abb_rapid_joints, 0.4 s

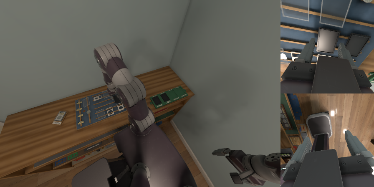R joints -3 -6 17 130 0 38 3, 302 -174 193, 0 0 -100, 0 -100 0, 94. L joints 96 24 29 106 0 21 -14, 24 530 49, 0 0 -100, 99 -13 0, 64. Torso joints 737. Base. Head 59 56. Camera -23 62 740, 29 47 -83, 85 -52 0
T_ROB_R: MoveAbsJ [-3.2,-6.1,17.4,130.4,0.0,38.4,3.2], vmax, fine, tool0;
T_ROB_R: g_MoveTo 94.0;
T_ROB_L: MoveAbsJ [96.1,24.0,28.8,106.2,0.4,20.9,-14.1], vmax, fine, tool0;
T_ROB_L: g_MoveTo 63.7;
Set_torso [736.7];
Set_base [0.0,0.0,0.0];
Set_head [58.7,56.3];

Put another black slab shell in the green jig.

T_ROB_L: MoveAbsJ [96.1,25.0,29.4,105.9,0.5,19.6,-14.3], vmax, fine, tool0;
Set_base [-0.2,0.0,0.0];
Set_head [58.6,56.3];
